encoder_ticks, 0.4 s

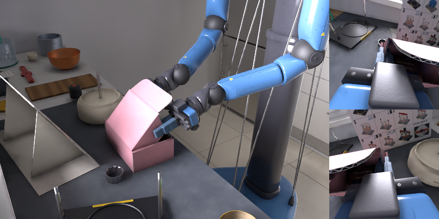R joints -26 -7 82 -78 -26 86, 557 -93 912, 95 -2 -31, -2 -100 0, 7. L joints -23 -7 83 -76 -22 82, 562 101 913, 95 -1 -31, -1 -100 1, 7. Torso joints 795. Base. Camera 959 777 1421, -47 -74 -48, -84 54 -1
1757,1973,2986,1156,1751,3025,7,1790,1969,2994,1185,1802,2985,7,795,0,0,2048

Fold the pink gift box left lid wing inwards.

1759,1973,2947,990,1763,3177,0,1793,1970,2950,955,1816,3197,0,795,0,0,2048
